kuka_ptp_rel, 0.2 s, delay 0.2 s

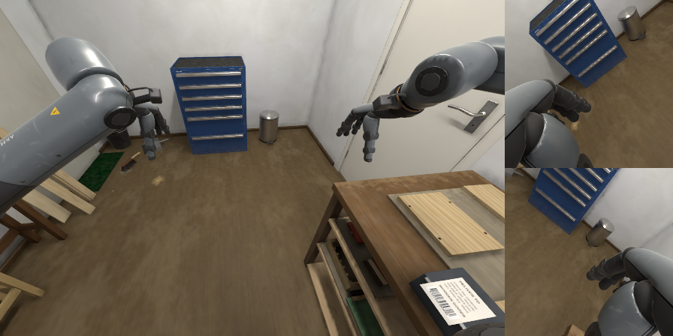R joints 24 121 -18 109 -70 52 -161, 508 -336 302, -1 0 -100, 100 0 -1, 96, tips 17 -13 122, 29 106 123, 6 107 125, -18 107 121. L joints 56 62 -30 121 59 -96 57, 582 181 305, -1 0 -100, -100 0 1, 96, tips 17 13 122, 29 -106 123, 6 -107 125, -18 -107 121. Torso joints 635. Base. Head -8 41. Camera 138 -11 577, 74 -10 -66, -14 -99 0

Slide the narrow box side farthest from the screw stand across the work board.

R: PTP_REL {A1 -3.11, A2 -3.12, A3 4.29, A4 -1.53, A5 -2.70, A6 2.22, A7 1.05}
L: PTP_REL {A1 0.35, A2 -0.56, A3 -0.73, A4 -1.29, A5 -0.35, A6 0.43, A7 -0.54}
SET_base({forward 0.9, left 0.0, turn_left -0.56})
